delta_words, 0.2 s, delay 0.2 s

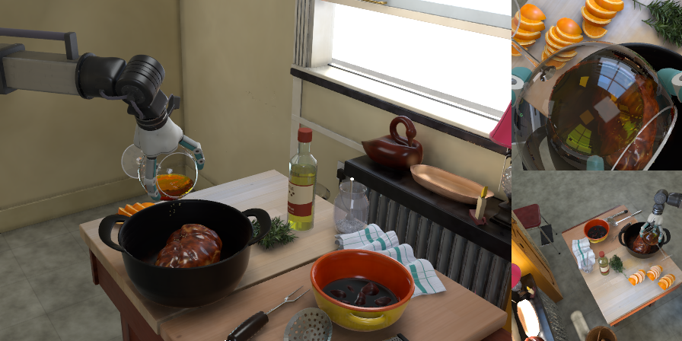R -174 511 1090, 10 90 42, 68 25 -69, 112, tips 0 -67 147, 55 31 147, -55 30 147. Camera 780, 1 42 91, 100 -1 0

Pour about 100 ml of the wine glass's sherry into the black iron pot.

R left 1 up 8 away 1 tipaway 5 tipleft 3 close 15t500525500i466481495m534482495
